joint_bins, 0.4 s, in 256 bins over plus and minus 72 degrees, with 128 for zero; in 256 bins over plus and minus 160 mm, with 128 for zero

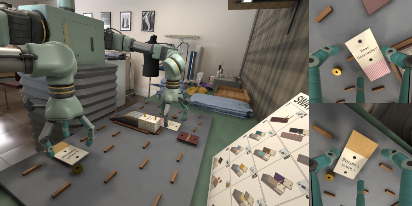R joints 73 60 -91 141 -141 106 135, 316 -248 48, 0 0 -100, -5 100 0, 92, tips 0 -54 147, 46 27 147, -47 27 147. L joints 82 24 -95 93 -134 103 -53, 519 105 45, 5 8 -100, -3 -100 -8, 92, tips 0 54 147, 47 -27 147, -46 -27 147. Torso joints 346. Base. Camera 693 -482 330, -39 86 -34, 90 44 8

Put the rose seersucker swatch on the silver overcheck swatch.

128 128 128 128 128 128 128 166 128 128 128 128 128 128 128 128 128 131 123 125 122 130 133 125 166 128 128 128 128 128 128 128 128 128 128 128 128 128
